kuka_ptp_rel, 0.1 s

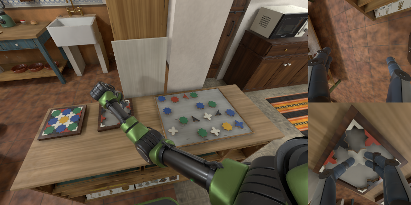R joints -34 47 63 -38 -98 -111, 655 89 860, -2 1 -100, -72 70 2, 23, tips 0 -20 145, 12 19 147, -12 20 146. L joints 73 -21 119 0 -112 -1, 166 492 650, 13 42 -90, -27 -85 -44, 126, tips 0 75 145, 12 -74 147, -12 -74 146. Torso joints 494. Base. Head -12 47. Camera 111 -15 1499, 66 -14 -73, -21 -98 0

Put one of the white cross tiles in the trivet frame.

R: PTP_REL {A1 -0.01, A2 -0.09, A3 -0.56, A4 -0.17, A5 0.49, A6 0.64}
R: GRIP(7.9)
